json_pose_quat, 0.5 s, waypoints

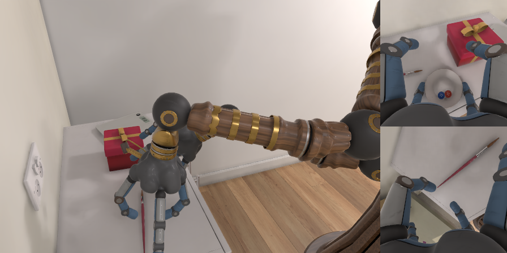R 860 -124 88, 25 3 -97, -96 12 -25, 57, tips 0 -38 169, 146 0 157, 0 38 170, -146 0 158. L 799 -371 74, 77 -32 -55, 9 -80 59, 155, tips 0 84 180, 90 0 179, 1 -91 179, -91 1 179. Camera 927 393 647, -28 -81 -51, -95 33 -1
{"right": {"position": [0.860, -0.124, 0.088], "rotation": [0.106, -0.658, 0.742, -0.072], "gripper": 0.057, "thumb": [0.000, -0.038, 0.169], "index": [0.146, 0.000, 0.157], "middle": [0.000, 0.038, 0.170], "ring": [-0.146, 0.000, 0.158]}, "left": {"position": [0.799, -0.371, 0.074], "rotation": [0.263, 0.863, 0.175, 0.396], "gripper": 0.155, "thumb": [0.000, 0.084, 0.180], "index": [0.090, 0.000, 0.179], "middle": [0.001, -0.091, 0.179], "ring": [-0.091, 0.001, 0.179]}}

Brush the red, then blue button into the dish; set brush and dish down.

{"right": {"position": [0.857, -0.116, 0.128], "rotation": [0.134, -0.655, 0.738, -0.091], "gripper": 0.059, "thumb": [0.000, -0.039, 0.170], "middle": [0.000, 0.039, 0.170], "ring": [-0.146, 0.000, 0.157]}, "left": {"position": [0.800, -0.372, 0.085], "rotation": [0.263, 0.862, 0.174, 0.396], "gripper": 0.195, "thumb": [0.000, 0.106, 0.180], "index": [0.109, 0.000, 0.179], "middle": [0.000, -0.110, 0.179], "ring": [-0.110, 0.000, 0.179]}}
